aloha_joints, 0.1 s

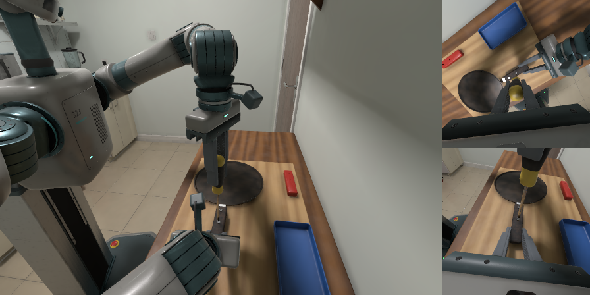R joints 73 81 -86 125 -69 44 -46, 473 -276 50, 19 68 -71, 96 -26 0, 29. L joints 113 -15 -93 75 113 -88 50, 486 -239 215, 0 0 -100, -63 -78 0, 29. Torso joints 606. Base. Camera 455 -623 505, 9 87 -49, 99 -12 -2
[1.967, -0.253, -1.619, 1.314, 1.979, -1.529, 0.866, 0.22, 1.270, 1.422, -1.504, 2.183, -1.205, 0.770, -0.800, 0.23, 0.606, 0.000, 0.000, 0.000]

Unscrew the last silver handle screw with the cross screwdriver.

[1.925, -0.252, -1.563, 1.321, 1.921, -1.576, 0.303, 0.00, 1.270, 1.422, -1.503, 2.182, -1.203, 0.770, -0.801, 0.00, 0.606, 0.000, 0.000, 0.000]
